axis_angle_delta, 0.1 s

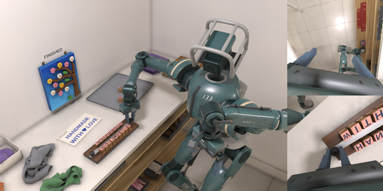R 344 -310 845, 1 0 -100, 100 6 1, 25. L 369 348 1164, 0 0 -100, 0 -100 0, 110. Base. Camera 866 832 1927, -38 -71 -59, -88 48 -1

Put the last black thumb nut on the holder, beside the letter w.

right position: 0.0 -0.1 -0.3; rotation: 0.00 0.00 -1.00 24.2; gripper: 1.4
left position: 0.0 0.0 0.0
base: 0.0 0.0 0.0
